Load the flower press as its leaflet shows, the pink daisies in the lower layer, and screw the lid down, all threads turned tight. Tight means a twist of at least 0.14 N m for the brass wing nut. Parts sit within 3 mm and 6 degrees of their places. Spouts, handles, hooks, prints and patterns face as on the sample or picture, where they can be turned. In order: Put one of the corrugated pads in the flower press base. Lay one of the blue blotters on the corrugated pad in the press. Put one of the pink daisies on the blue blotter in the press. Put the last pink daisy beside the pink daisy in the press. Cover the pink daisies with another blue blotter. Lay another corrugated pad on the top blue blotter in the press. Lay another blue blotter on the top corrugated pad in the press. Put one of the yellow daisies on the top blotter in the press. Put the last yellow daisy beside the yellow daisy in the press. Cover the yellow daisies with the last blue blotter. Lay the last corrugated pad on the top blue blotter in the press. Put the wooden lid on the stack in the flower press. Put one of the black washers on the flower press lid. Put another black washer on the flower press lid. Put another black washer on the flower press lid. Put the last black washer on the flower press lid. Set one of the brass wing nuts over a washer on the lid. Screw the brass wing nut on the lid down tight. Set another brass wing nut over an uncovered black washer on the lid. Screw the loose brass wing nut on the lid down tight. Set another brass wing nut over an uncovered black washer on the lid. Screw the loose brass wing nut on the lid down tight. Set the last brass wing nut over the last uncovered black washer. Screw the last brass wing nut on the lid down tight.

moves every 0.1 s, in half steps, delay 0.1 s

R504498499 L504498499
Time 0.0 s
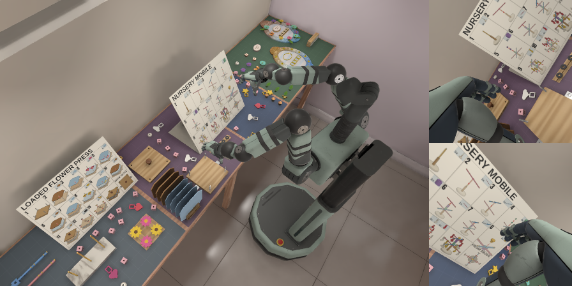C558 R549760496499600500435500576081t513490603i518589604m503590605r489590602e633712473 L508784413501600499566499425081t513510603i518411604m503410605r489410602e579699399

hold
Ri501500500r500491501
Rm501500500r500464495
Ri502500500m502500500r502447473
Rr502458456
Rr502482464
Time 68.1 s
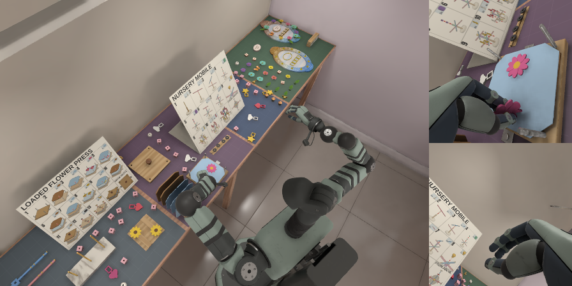C558 R593754451455570555456429555008t512529605i519550606m505549605r492534555e676777402 L498840405500600500531500405000t514470605i521457606m506457606r492465549e485740338

L498500507t500501500m500499500
L497502511
L496502514t500500499i500497501m500498500
L494502514i500496501m500498500
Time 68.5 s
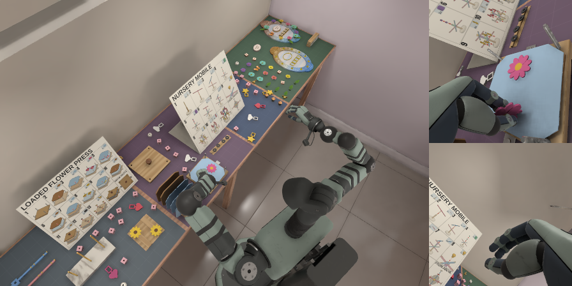C558 R593754451455570555456429555008t512529605i519550606m505549605r492534555e676777402 L497841407500600500531500405003t513472605i520458605m506456606r492465549e485741339

L496502509t501504500i501493501m500495500
L497502505t500508500i500488500m500491500r500501503
L499500502t500510500i500486500m500489500r500501504
L499500502t499510499i500488499m500489499r500501505e494510500
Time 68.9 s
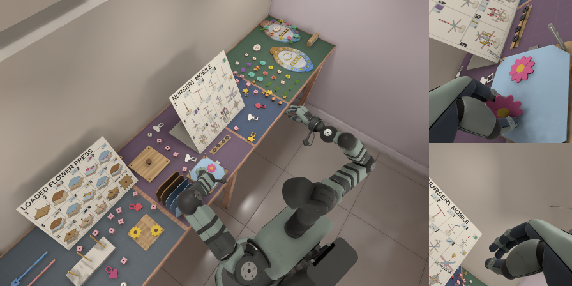C558 R593754451455570555456429555008t512529605i519550606m505549605r492534555e676777402 L496842410500600500531500405015t514477605i520450607m506448606r492466551e486742340

L499502502t499510500i500488499m500489500e494510500
L496502501t499510500i500488499m500489500r500500502e499506502
L498502501t500511500i500488499m500489500
L501502502t500511500i500489500m500489500
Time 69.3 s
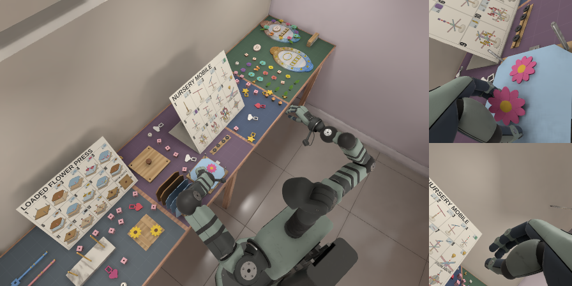C558 R593754451455570555456429555008t512529605i519550606m505549605r492534555e676777402 L496842411500600500531500405042t512489605i520435605m506434606r492466555e485743340

L501502502t500511500i500489500m500489500
L498502501t500507500
L496500501t500502500
L498500501t500499500
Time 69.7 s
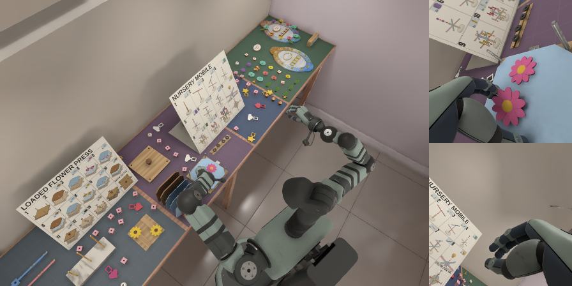C558 R593754451455570555456429555008t512529605i519550606m505549605r492534555e676777402 L496843411500600500531500405066t512501605i520423605m506423606r492466555e486744341

L500500500
L500500500
hold
hold
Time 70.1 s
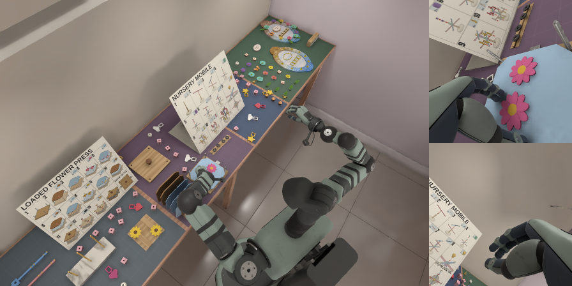C558 R593754451455570555456429555008t512529605i519550606m505549605r492534555e676777402 L496843412500600500531500405065t512500605i520422605m506422605r492466555e486744341

hold
L499500498500506500500
L502498499500512500500
L502498501500522500500
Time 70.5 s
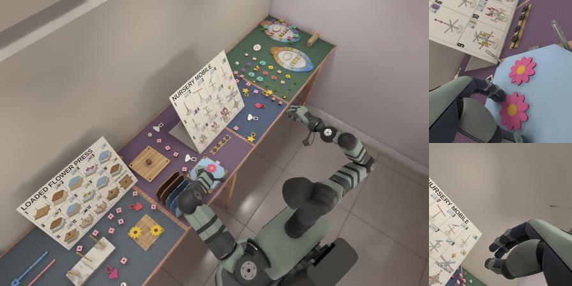C558 R593754451455570555456429555008t512529605i519550606m505549605r492534555e676777402 L496843412500600500529500404065t512500605i520422605m506422605r492466555e486745341

L505498503500528500500
L505502503500526500500
L504504501500518500500
hold
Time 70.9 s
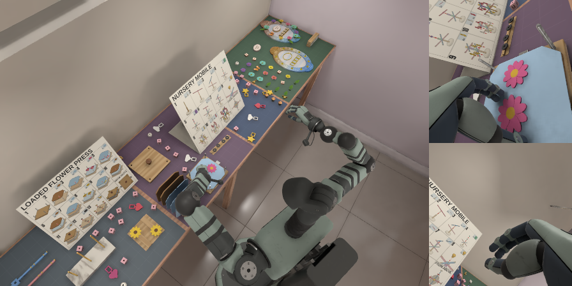C558 R593754451455570555456429555008t512529605i519550606m505549605r492534555e676777402 L497844413500600500512500401065t512500605i520422605m506422605r492466555e484745340

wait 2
L499500498
Lt500498500i500504500m500503500
Lt500496500i500505500m500505500
Lt500496500i500505500
Lt500496500m500504500
Lt500498500m500501500
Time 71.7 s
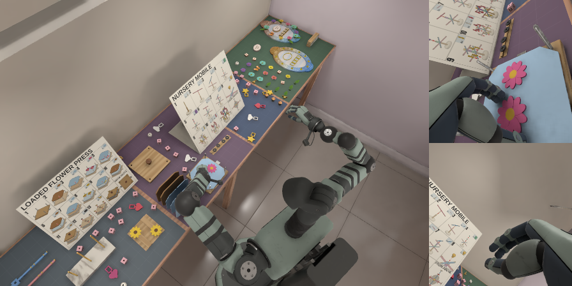C558 R593754451455570555456429555008t512529605i519550606m505549605r492534555e676777402 L497844413500600500510500400057t513496605i520427605m506426605r492466555e484745340

Lt500495500i500503500m500503500r500500498
Lt500495500i500503500m500504500
Lt500495500i500503500r500500497
Li500504500m500503500
Lr500500498
Lt500498500i500503500r500499499
Lt500499500i500502500m500501500
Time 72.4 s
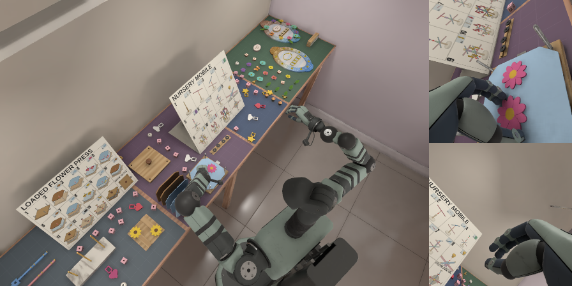C558 R593754451455570555456429555008t512529605i519550606m505549605r492534555e676777402 L497844413500600500510500400050t512492605i520430605m506429605r492466551e484745340

L499500496500498500500r500500501
L499500496500492500500t500501500i500501500m500499500r500500502
L499500496500484500500m499500500r500500502
L499500496500474500500t501500500i500497500m500499500r500500502
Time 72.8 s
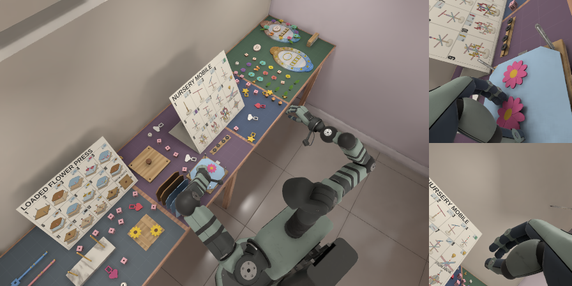C558 R593754451455570555456429555008t512529605i519550606m505549605r492534555e676777402 L497844413500600500514500401050t512493605i520431605m506429605r492466552e484745340

L499500496500468500500
L499500496500466500500
L499500496502466499500
L499500496502464499500r500500501
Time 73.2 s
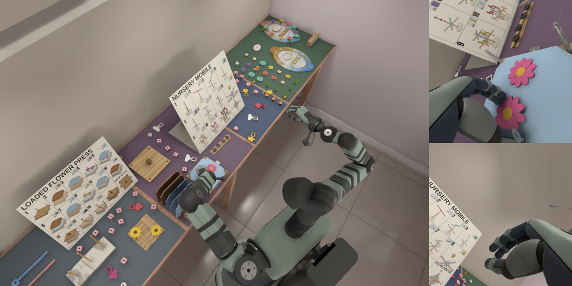C558 R593754451455570555456429555008t512529605i519550606m505549605r492534555e676777402 L496844413500600500536500407052t513493605i520428605m506428605r492466554e487745343

L498500494500466500500
L499500496500466500500
L499500496500470500500
L499500496500478500500
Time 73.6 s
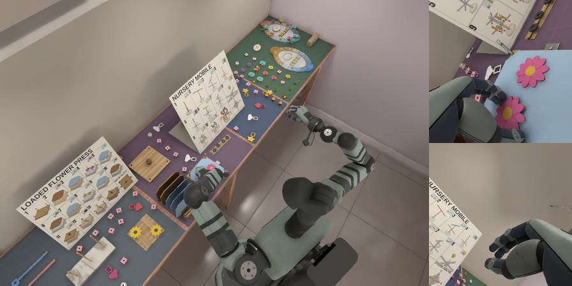C558 R593754451455570555456429555008t512529605i519550606m505549605r492534555e676777402 L496844412501600500558500419052t512493605i520428605m506428605r492466555e491745346

L499500496500488500500
hold
L499500498500498500500
hold
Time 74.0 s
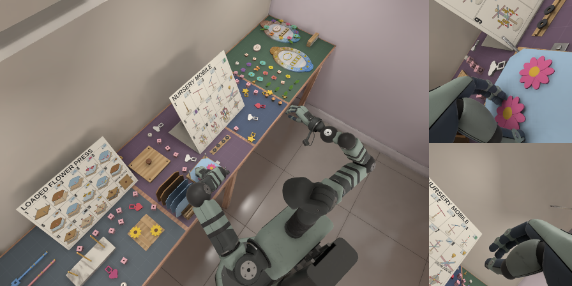C558 R593754451455570555456429555008t512529605i519550606m505549605r492534555e676777402 L496844412501600500564500423052t513493605i520428605m506428605r492466555e493746348

hold
hold
Lt500502500i500498500m500498500
Lt500505500i500496500m500496500
Li500495500m500495500
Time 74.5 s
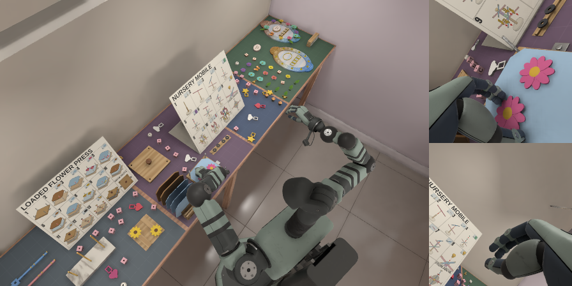C558 R593754451455570555456429555008t512529605i519550606m505549605r492534555e676777402 L496844412501600500565500424053t513493605i520428605m506428605r492466555e494746348

Lt500505500m499495500
Lt500504500
L499496498t500502500m500497501
L499490498t500500499
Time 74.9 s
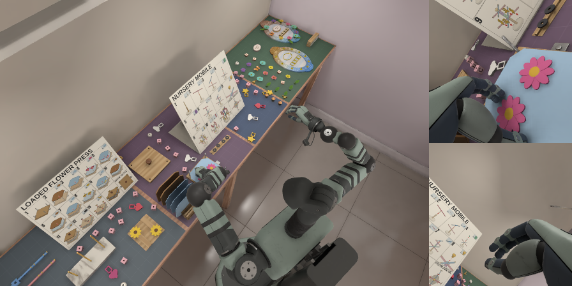C558 R593754451455570555456429555008t512529605i519550606m505549605r492534555e676777402 L496844412501600500565500424063t513499605i520423605m505423605r492466555e494746348

L499482496t500499500m500499500
L499474496m500501500
L499472496e495486489
L499476498m500501500e493492492
